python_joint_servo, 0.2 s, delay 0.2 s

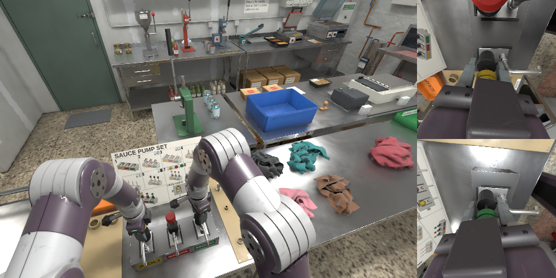R joints -14 28 34 95 -1 23 89, 418 -101 960, -1 -1 -100, -96 -27 1, 47. L joints -11 27 35 97 0 21 -87, 415 119 960, 0 0 -100, -99 15 0, 47. Torso joints 813. Base. Camera 25 -24 1698, 73 -21 -65, -28 -96 0
right.servo_j([-0.244, 0.488, 0.593, 1.662, -0.011, 0.405, 1.548])
right.gripper.move(0.047)
left.servo_j([-0.197, 0.466, 0.607, 1.693, -0.004, 0.369, -1.518])
left.gripper.move(0.047)
torso.move(0.813)
base.move(0.000, 0.000, 0.000)

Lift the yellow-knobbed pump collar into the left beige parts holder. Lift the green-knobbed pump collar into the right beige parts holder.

right.servo_j([-0.243, 0.497, 0.600, 1.655, 0.000, 0.395, 2.506])
left.servo_j([-0.199, 0.477, 0.612, 1.686, -0.015, 0.363, -2.476])
